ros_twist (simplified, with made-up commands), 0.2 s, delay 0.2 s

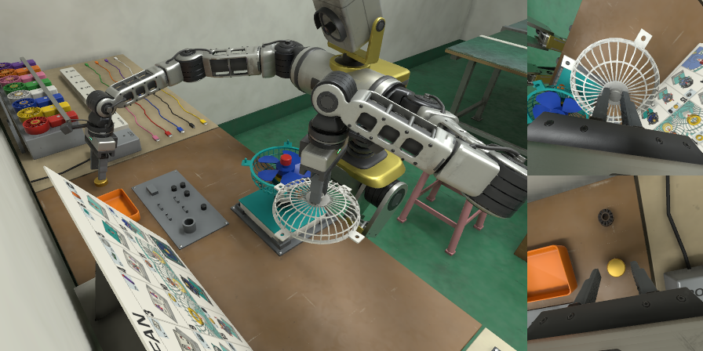R 624 -393 48, 29 0 -96, 1 -100 0, 54. L 351 224 250, 1 0 -100, 93 37 1, 21. Base. Camera 780 585 718, -49 -61 -62, -79 61 2

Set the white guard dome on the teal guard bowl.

right_twist: {linear: {x: 0.000, y: 0.000, z: 0.000}, angular: {x: 0.00, y: 0.00, z: 0.00}}
right_gripper: {position: 0.054}
left_twist: {linear: {x: -0.119, y: -0.226, z: 0.024}, angular: {x: 0.00, y: 0.01, z: 0.92}}
left_gripper: {position: 0.000}
cmd_vel: {linear: {x: 0.000, y: 0.000}, angular: {z: 0.00}}
